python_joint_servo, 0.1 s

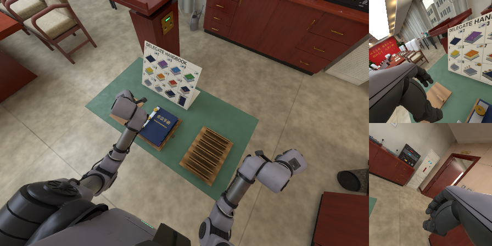R joints 0 -10 120 -44 -67 32, 477 -336 224, 31 -26 -91, 70 -59 41, 15, tips 15 31 125, 22 61 125, 5 62 125, -12 62 121, -31 63 110. L joints -2 19 124 -18 -94 61, 427 434 208, 19 7 -98, -50 -85 -16, 62, tips 15 -8 125, 24 -85 126, 5 -85 126, -11 -41 66, -27 -38 60. Torso joints 519. Base. Camera 212 25 807, 35 17 -92, 43 -90 0
right.servo_j([0.009, -0.177, 2.090, -0.764, -1.172, 0.561])
right.gripper.move(0.015)
right.move_thumb(0.015, 0.031, 0.125)
right.move_index(0.022, 0.061, 0.125)
right.move_middle(0.005, 0.062, 0.125)
right.move_ring(-0.012, 0.062, 0.121)
right.move_little(-0.031, 0.063, 0.110)
left.servo_j([-0.038, 0.340, 2.167, -0.323, -1.638, 1.069])
left.gripper.move(0.062)
left.move_thumb(0.015, -0.008, 0.125)
left.move_index(0.024, -0.085, 0.126)
left.move_middle(0.005, -0.085, 0.126)
left.move_ring(-0.011, -0.041, 0.066)
left.move_little(-0.027, -0.038, 0.060)
torso.move(0.519)
base.move(0.000, 0.000, 0.000)

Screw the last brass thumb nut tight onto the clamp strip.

finish()
